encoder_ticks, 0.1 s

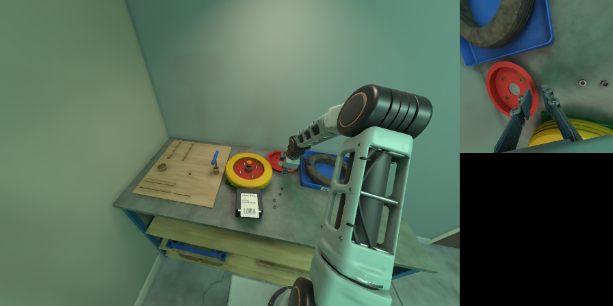R joints 14 43 14 99 -25 20 109, 644 -37 958, 36 -2 -93, -93 3 -36, 26. Torso joints 448. Base. Camera 2 151 1593, 74 14 -65, 19 -98 0
2204,2534,2202,3172,1760,2270,3288,26,448,0,0,2048

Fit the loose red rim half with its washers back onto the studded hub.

2158,2538,2137,3217,1739,2144,3331,26,448,0,0,2048
